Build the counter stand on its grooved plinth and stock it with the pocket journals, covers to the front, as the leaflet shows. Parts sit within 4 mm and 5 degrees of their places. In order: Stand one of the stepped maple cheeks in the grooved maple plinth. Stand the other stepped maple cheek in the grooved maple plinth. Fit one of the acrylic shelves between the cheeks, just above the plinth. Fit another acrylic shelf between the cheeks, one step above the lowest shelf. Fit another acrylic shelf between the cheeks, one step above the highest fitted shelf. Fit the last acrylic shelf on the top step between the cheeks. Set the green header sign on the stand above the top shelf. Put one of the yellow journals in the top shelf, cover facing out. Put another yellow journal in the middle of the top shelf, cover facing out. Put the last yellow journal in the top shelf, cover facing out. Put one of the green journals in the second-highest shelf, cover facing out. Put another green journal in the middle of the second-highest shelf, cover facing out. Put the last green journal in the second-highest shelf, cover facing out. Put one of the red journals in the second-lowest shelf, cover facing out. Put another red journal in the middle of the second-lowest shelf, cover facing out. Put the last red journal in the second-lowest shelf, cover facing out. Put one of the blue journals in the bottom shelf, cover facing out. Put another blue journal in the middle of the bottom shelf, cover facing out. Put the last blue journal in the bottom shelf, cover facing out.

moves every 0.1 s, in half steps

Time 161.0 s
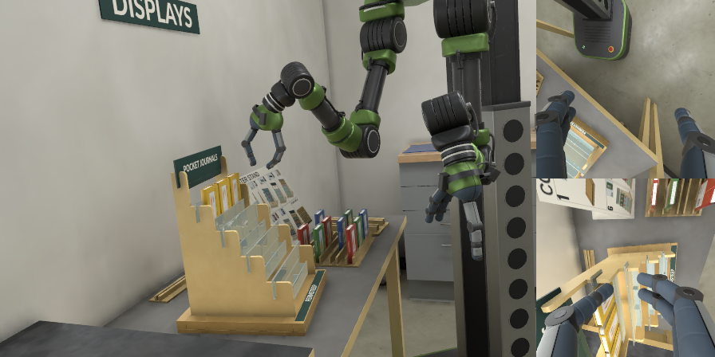C509 R490542578479598503594521472031t500475646i512523647m488523647e564541625 L580575485495597526519526405126t500575645i512426647m488426647e618555554

R612564578488502491500
R608574576486504491500
R606578576486504491500
R606578576488504491500
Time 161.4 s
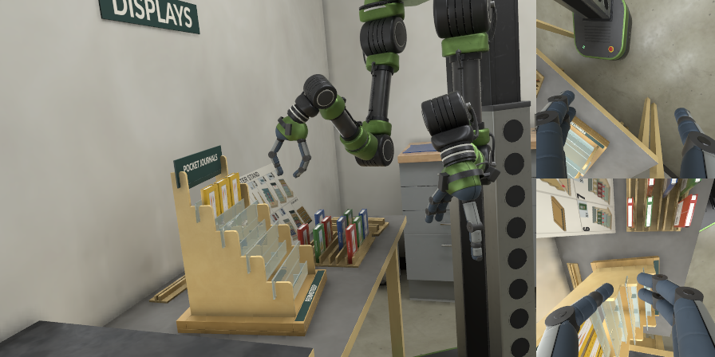C509 R507553590483598497594515469031t500475646i512523647m488523647e578551640 L580575485495597526519526405126t500575645i512426647m488426647e618555554

R609576574488504493500
R610574573489504494500
R611572575489504494500
R609572574490504492500
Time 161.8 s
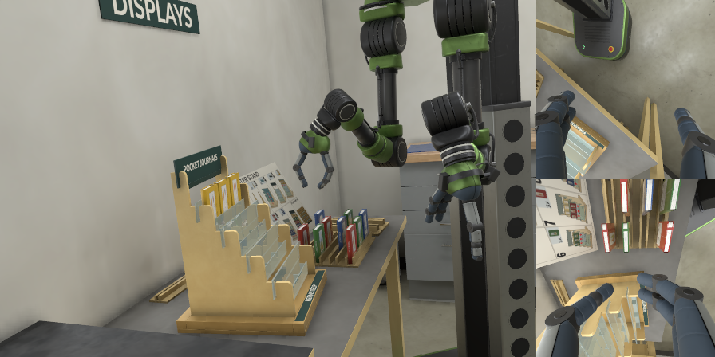C509 R524565601486599491594510467031t500475646i512523647m488523647e594555659 L580575485495597526519526405126t500575645i512426647m488426647e618555554

R609572574488504491500
R607576574486504491500
R605580573486504493500
R600582569486504493500
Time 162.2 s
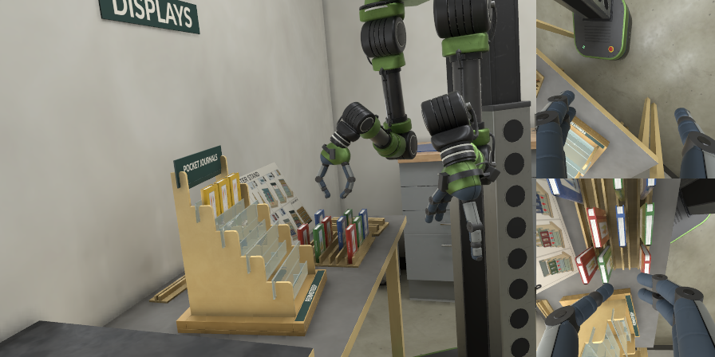C509 R541577612490598484593504464031t500475646i512523647m488523647e610552681 L580575485495597526519526405126t500575645i512426647m488426647e618555554

R591584566486502493500
R572576552486502493500
R552564538489502494500
R530542522493502495500
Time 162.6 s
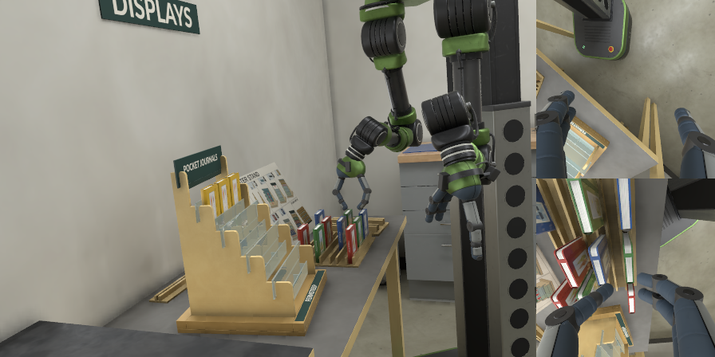C509 R553589621493597477593498463031t500475646i512523647m488523647e620544699 L580575485495597526519526405126t500575645i512426647m488426647e618555554

hold
hold
hold
hold
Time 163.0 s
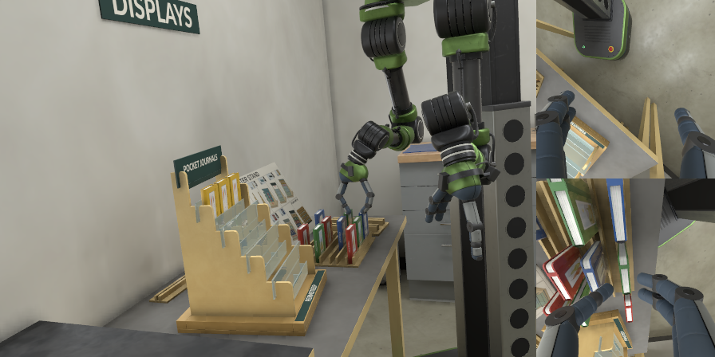C509 R555592622494597476593496462031t500475646i512523647m488523647e622542701 L580575485495597525519526405126t500575645i512426647m488426647e618555554

hold
hold
R500500500
R499502497
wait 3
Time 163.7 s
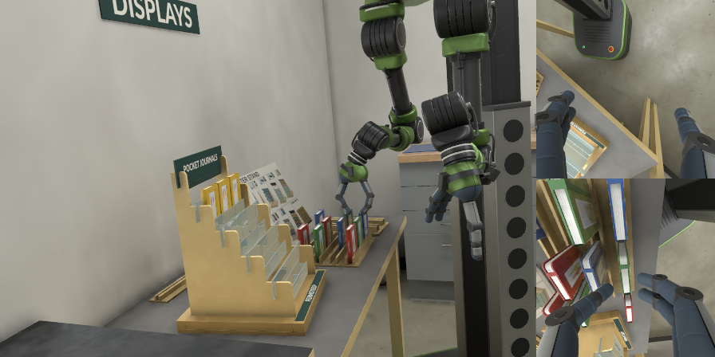C509 R555592622494597476593496462031t500475646i512523647m488523647e621543701 L580575485495597526519526405126t500575645i512426647m488426647e618555554

hold
R502516501t500505500i500495500m500495500
R502534501500498500500
R502546501t500505500i500495500m500495500
R502544501t500505500i500495500m500495500
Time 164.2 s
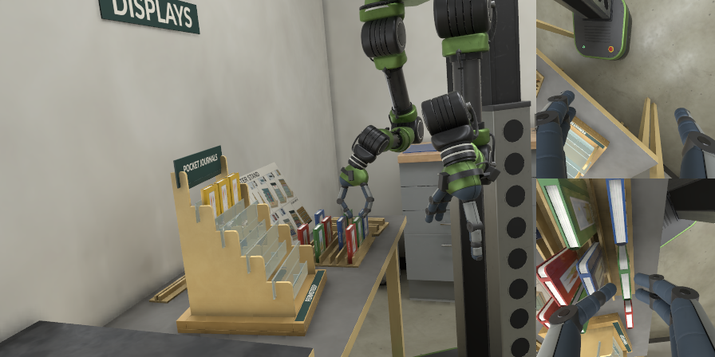C509 R555596622494597476593496463022t500480646i512519647m488519647e621543701 L580575485495597525519526405126t500575645i512426647m488426647e618555554

R502530501t500505500i500495500m500495500
R502516501t500505500i500495500m500495500
Rt500505500i500495500m500495500
Rt500505500i500494500m500494500
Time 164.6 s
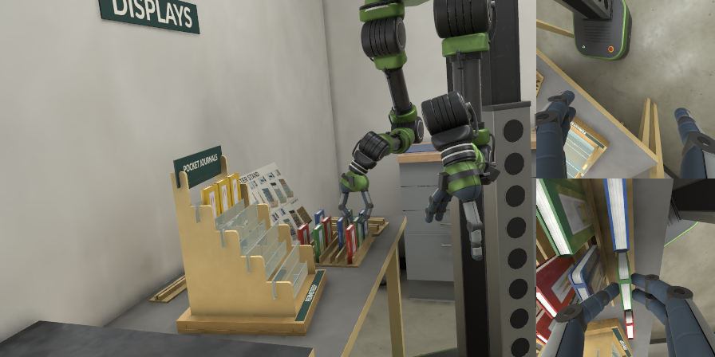C509 R555600622495597476593496463011t500485646i512514647m488514647e621543701 L580575485495597525519526405126t500575645i512426647m488426647e618555554

Rt500503499i500498499m500498499
Rt500506497i500495498m500495498
Rt500511495i500492496m500493496
R500498500t500511495m500492496
R500480500i500491496m500491496
R500458500m500491497
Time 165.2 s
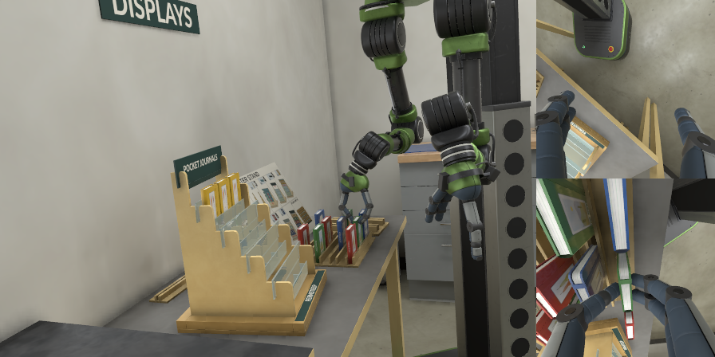C509 R555600622495597476593496463009t500487645i512513647m488513646e621543701 L580575485495597526519526405126t500575645i512426647m488426647e618555554

R500436500502500501500
R500420500506500502500
R495400492514498507500
R487386478525496513500
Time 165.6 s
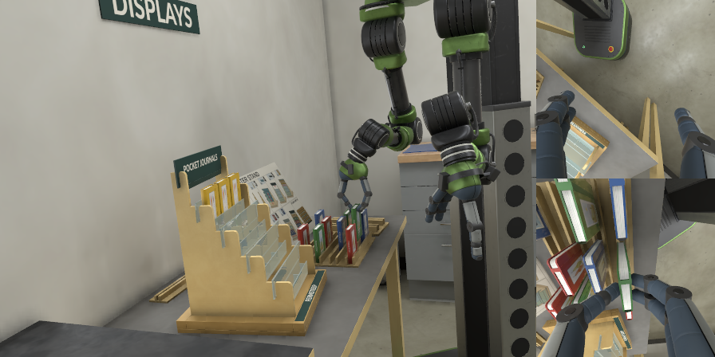C509 R555590622494597477593497463009t500487645i512513646m488513647e619544700 L580575485495597525519526405126t500575645i512426647m488426647e618555554

R473380458534494519500
R458384440537494520500
R444396420537496520500
R434408407535496520500
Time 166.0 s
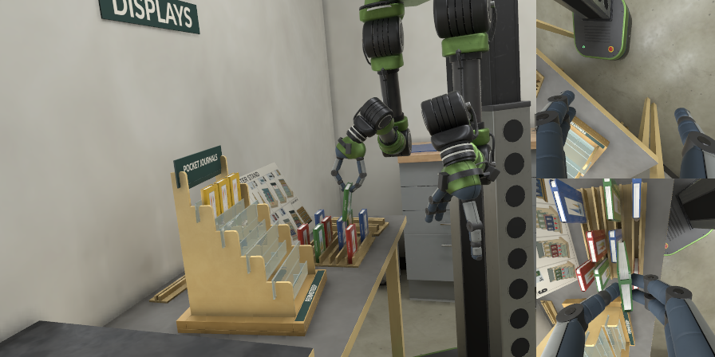C509 R548570614483598496593515468009t500487645i512513646m488513647e605552683 L580575485495597525519526405126t500575645i512426647m488426647e618555554

R427424396532498518500
R423436392528498517500
R418448388523498517500
R415456390520498516500
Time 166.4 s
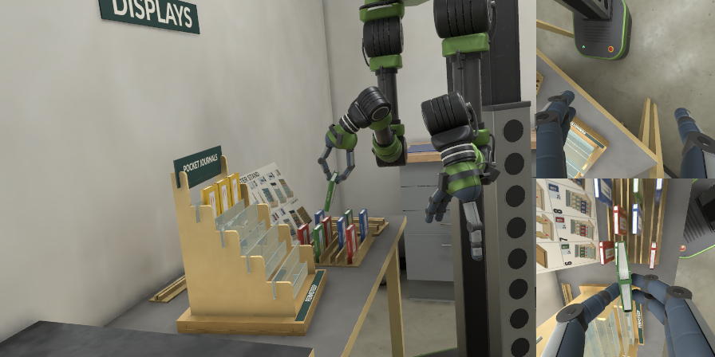C509 R536560598474596512592529472009t500487645i512513646m488513647e594555655 L580575485495597525519526405126t500575645i512426647m488426647e618555554

R414462387514496514500
R414464387507494511500
R416464386498490506500
R419466385489488500500
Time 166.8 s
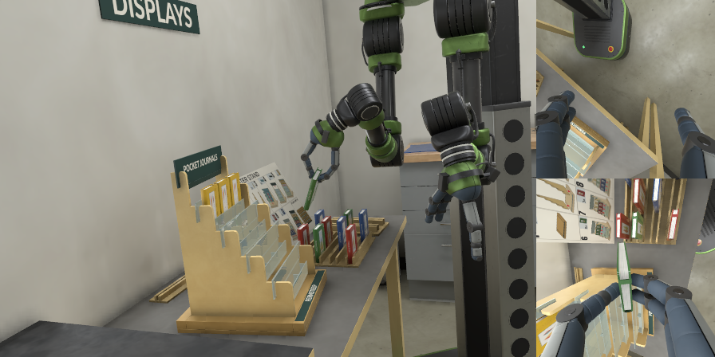C509 R522554579468593517591536477009t500487645i512513646m488513647e585550635 L580575484495597526519526405126t500575645i512426647m488426647e618555554

R420466383486488497500
R420468381487490495500
R420468381
R421472379494498498500
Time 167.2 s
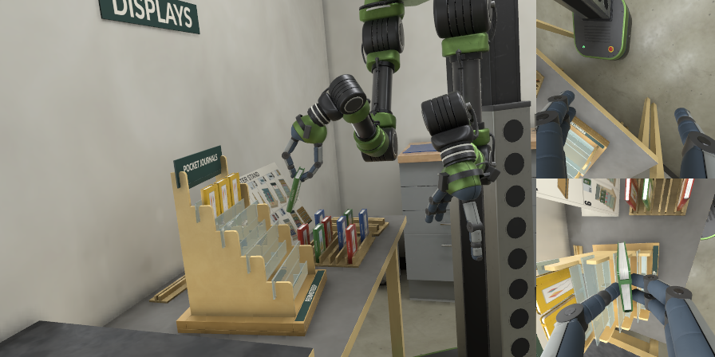C509 R510549560469595511592532480009t500487645i512513646m488513647e576542619 L580575485495597526519526405126t500575645i512426647m488426647e618555554

R421474379
R418478380492500499500
R418482382486500497500
R416486386480498497500
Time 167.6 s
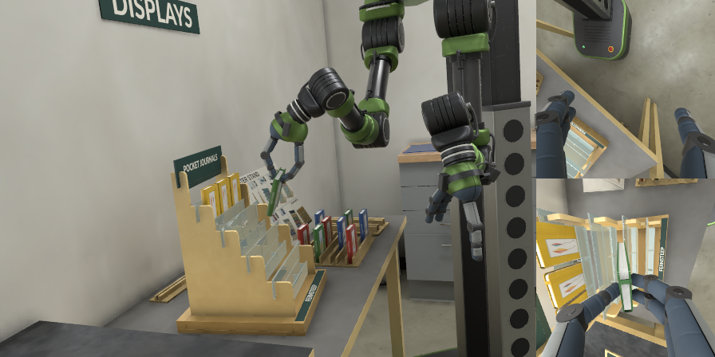C509 R496545541470595509593531479009t500487645i512513646m488513647e566529604 L580575484495597526519526405126t500575645i512426647m488426647e618555554

R415492390474498495500
R413500400470498493500
R424510423472498494500
R440518450476498495500
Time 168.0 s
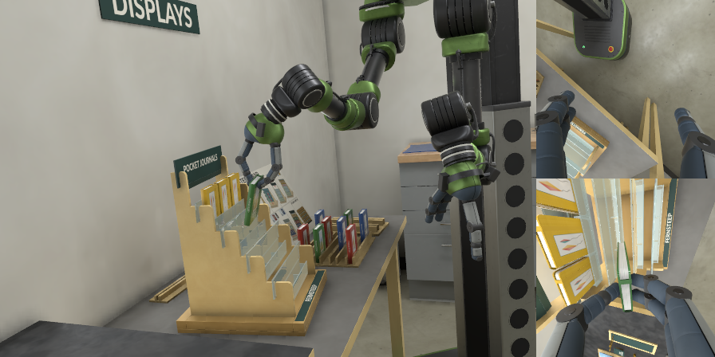C509 R483545524474596497594525476009t500487645i512513646m488513647e557514595 L580575484495597526519526405126t500575645i512426647m488426647e618555555

R462518475
R482512491490500498500
hold
hold
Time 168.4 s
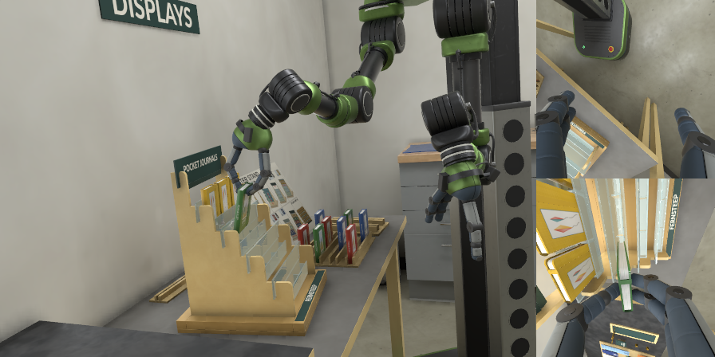C509 R478547520475596490594522475009t500487645i512513646m488513647e554510594 L580575485495597526519526405126t500575645i512426647m488426647e618555555

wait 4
R503496503
hold
hold
hold
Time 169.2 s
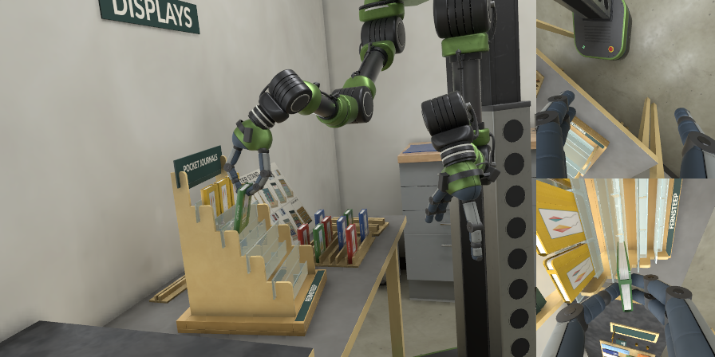C509 R478547520475596490594522475009t500487645i512513646m488513647e554511594 L580575485495597526519526405126t500575645i512426647m488426647e618555555

R490514511
R477532515
R475544516
R483544511
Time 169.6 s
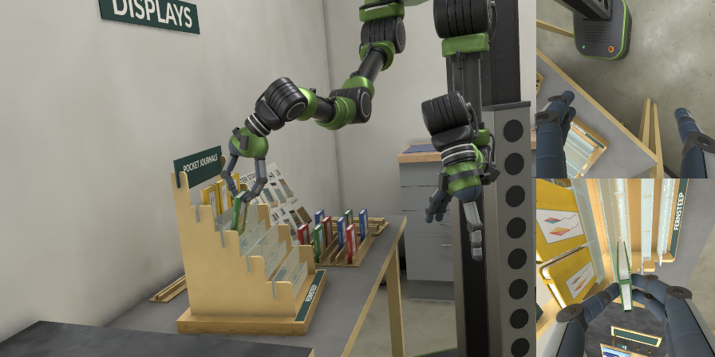C509 R475552521475596490594522475009t500487645i512513646m488513647e553511595 L580575485495597526519526405126t500575645i512426647m488426647e618555555

R493532506500500500500
R499522502
R501510498
R500506496
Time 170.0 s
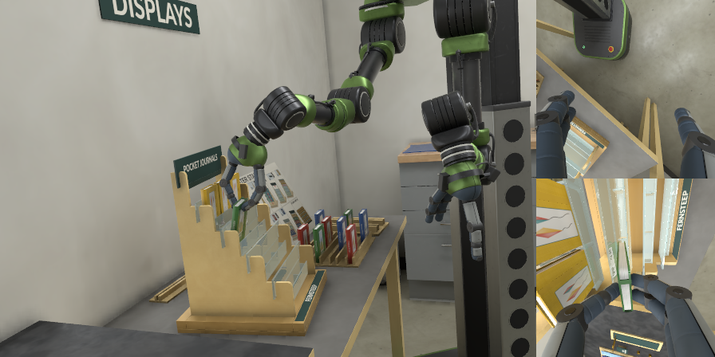C509 R474556521475596490594522475009t500487645i512513646m488513647e552511595 L580575484495597526519526405126t500575645i512426647m488426647e618555555

R500506500497500501500
R500510506493498502500
R496512518490496505500
R488512526488496504500
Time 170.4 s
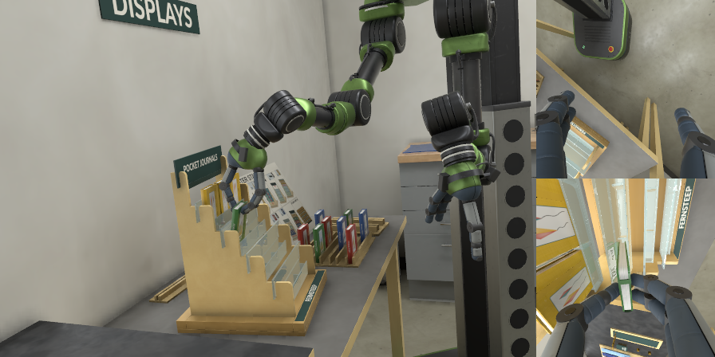C509 R474558522474596486594522475009t500487645i512513646m488513647e553513596 L580575484495597526519526405126t500575645i512426647m488426647e618555555

R482514525
R480516518493498502500
R485518512
R491516507
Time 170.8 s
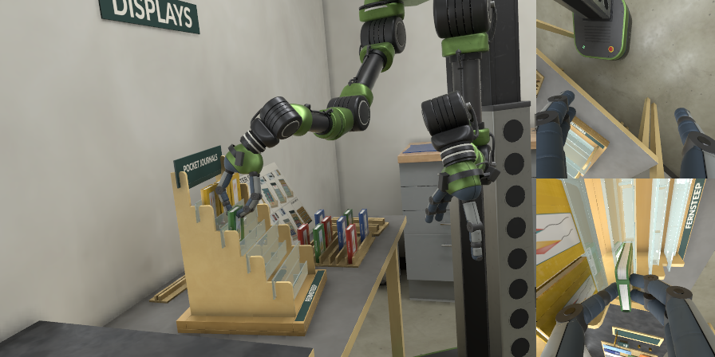C509 R471561524474595483594521475009t500486645i512513646m488512646e552517600 L580575485495597526519526405126t500575645i512426647m488426647e618555555

hold
R499504504
hold
hold
hold
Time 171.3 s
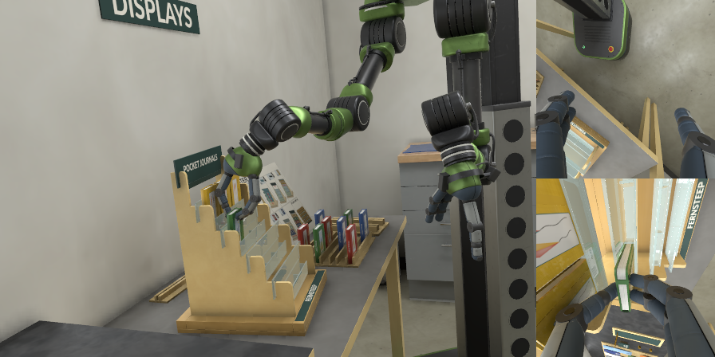C509 R470562524474595482594521475009t500485645i512512646m488511646e552517600 L580575485495597526519526405126t500575645i512426647m488426647e618555555

Rt500506498i500496499m500497499
R501496503t500501500i500499500m500500501
R501494503t500499500i500502500m500502500
R503488503t500498500i500503500m500503500
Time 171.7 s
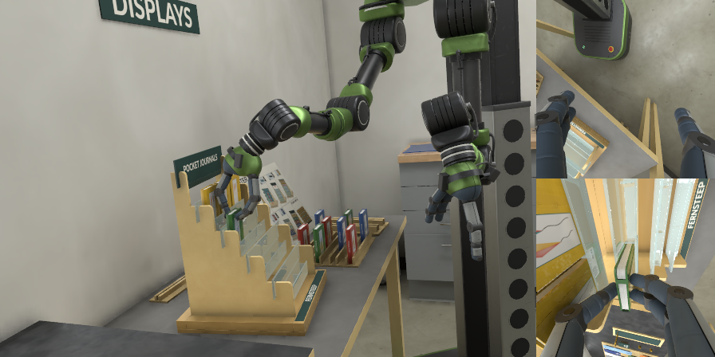C509 R470562524474595482594522475013t500484646i512514646m488513646e552517600 L580575485495597526519526405126t500575645i512426647m488426647e618555555

R507472505t500497499i500504499m500504499
R514454509t500492499i500508500m500508500
R532450533503500499500i500508501m500509501
R554460561505502498500i500506501
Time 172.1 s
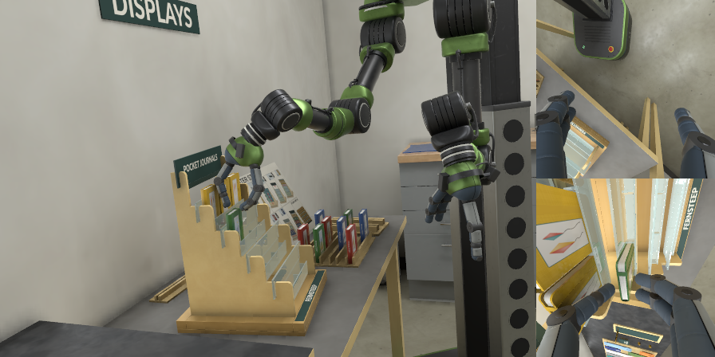C509 R472556526473595483594522475026t500477645i512521646m488520646e553518601 L580575484495597526519526405126t500575645i512426647m488426647e618555555

R576484588508502496500m500504500
R587502605510502495500
R592520615508502495500i500501500m500501500
R590530621508502495500
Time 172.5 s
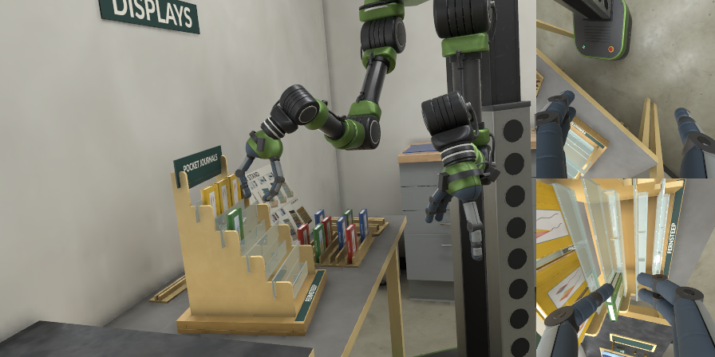C509 R486556542475596487595521475031t500475645i512523647m488524647e561532611 L580575485495597526519526405126t500575645i512426647m488426647e618555554

R584538625505504493500
R579544627503504492500
R572550629499506491500
R567554629500506489500
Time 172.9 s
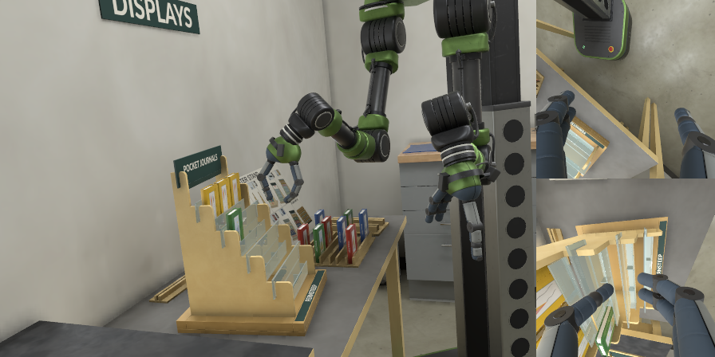C509 R498563562479597488595518473031t500475645i512524647m488524647e571544626 L580575485495597526519526405126t500575645i512426647m488426647e618555554

R567556629500506487500
R568556628503504486500
R569558626504504482500
R569556624506504483500
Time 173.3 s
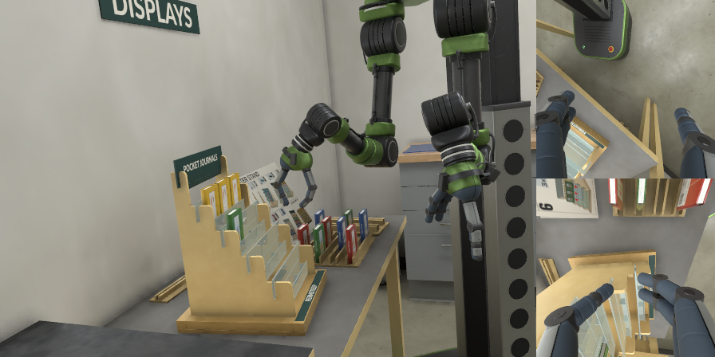C509 R508572582486599490595510471032t500475645i512524647m488524647e581552643 L580575485495597526519526405126t500575645i512426647m488426647e618555554

R567558623507506481500
R566562622510508480500
R563566617510512478500
R557568611510512480500
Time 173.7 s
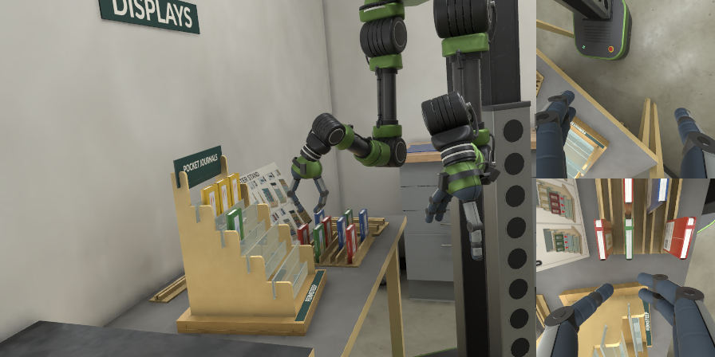C509 R518582601496600495594502467032t500475645i512524647m488524647e591555657 L580575485495597526519526405126t500575645i512426647m488426647e618555554

R545566587509512482500
R531560560506510485500
R517542534
hold
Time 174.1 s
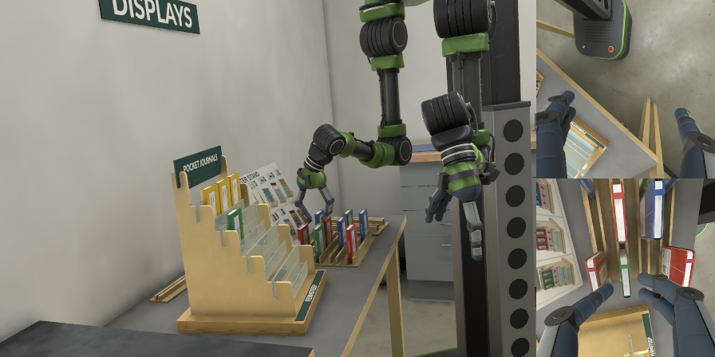C509 R523591610504600498593496462032t500475645i512524647m488524647e597555663 L580575485495597526519526405126t500575645i512426647m488426647e618555554

hold
hold
hold
hold
R502518501502500501500t500504500i500495500m500495500
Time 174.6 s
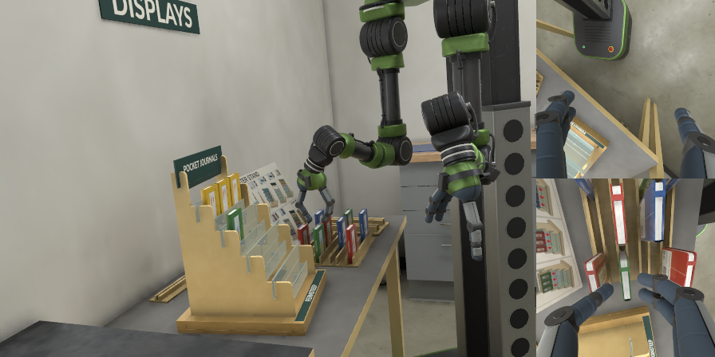C509 R523592611504600498592495462031t500475645i512524647m488524647e598555664 L580575485495597526519526405126t500575645i512426647m488426647e618555554

R501538498
R503548499t500504500i500495500m500495500
R502546501t500504500i500495500m500495500
R502532501t500504500i500495500m500495500
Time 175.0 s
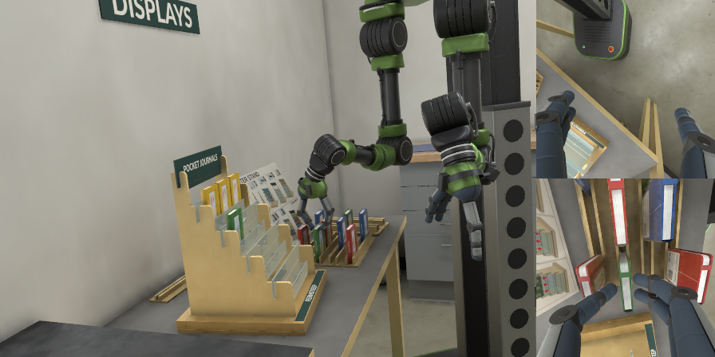C509 R523599611504600499592496462019t500481645i512517647m488517647e598555664 L580575485495597526519526405126t500575645i512426647m488426647e618555554

Rt500504500i500495500m500495500
Rt500504500i500495500m500495500
Rt500504500i500495500m500495500
Rt500502500i500495500m500494500
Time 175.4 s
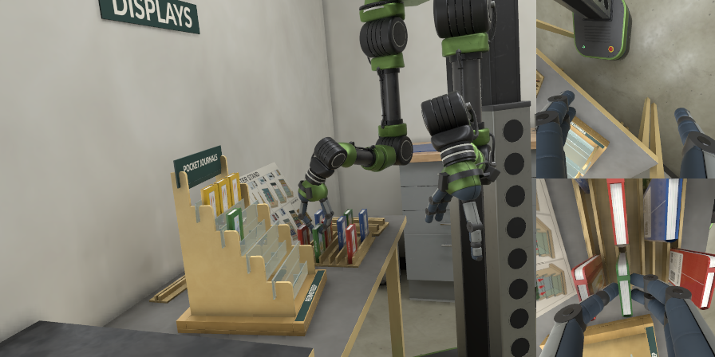C509 R523600610504600499592496462011t500484646i512513647m488513647e598555664 L580575485495597526519526405126t500575645i512426647m488426647e618555554

Rt500502499i500498499m500498499
Rt500506497i500496497m500496497
R501496503t500511495i500493496m500493496
R501478503
R501458503
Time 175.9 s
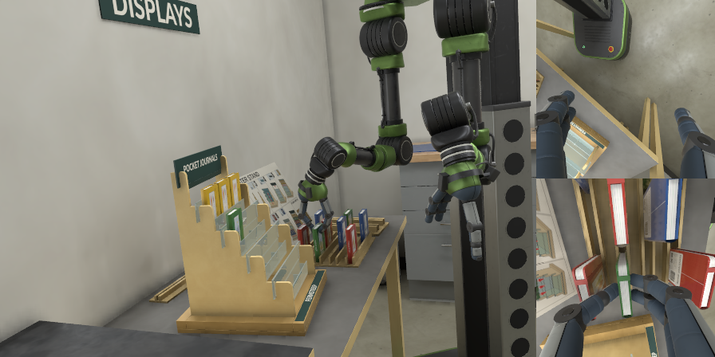C509 R523600611504600499592496462010t500486644i512512646m488512646e598555664 L580575485495597526519526405126t500575645i512426647m488426647e618555554

R503436499t500509497
R500424494m500492497
R493414467502500501500
R484412441504498501500
